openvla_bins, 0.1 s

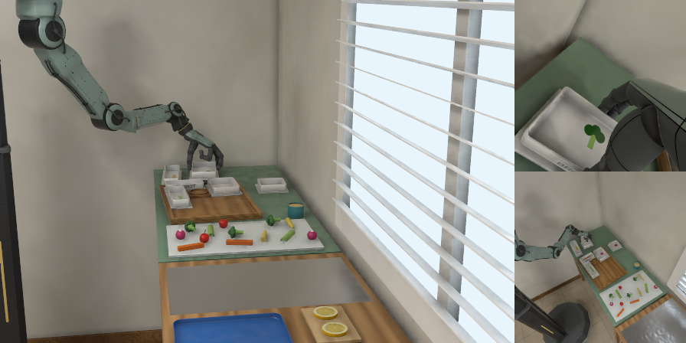R -222 -22 2902, 0 97 25, 100 -2 7, 97, tips 19 -1 149, 31 115 150, 9 115 150, -14 49 74. Base. Camera 743, 0 -97 -25

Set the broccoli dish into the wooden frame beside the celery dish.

128 115 116 128 133 129 182 128 128 128 128 128 128 128 128 128 128 128 128 128 128 128
